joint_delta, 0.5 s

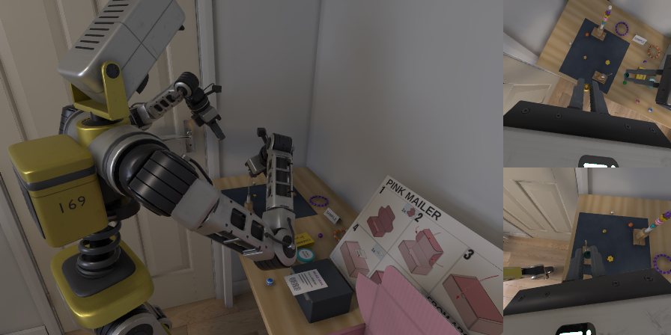R joints 40 18 -32 103 61 -85 146, 478 -5 194, 21 67 -71, 98 -17 13, 14. L joints 69 40 -49 123 -117 106 54, 449 140 295, 48 -11 -87, -22 -97 0, 12. Torso joints 449. Base. Camera -157 -646 648, 63 65 -44, 72 -69 0

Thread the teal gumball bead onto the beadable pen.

R513457471461465520506496 L500500500500500500500488 B500500500
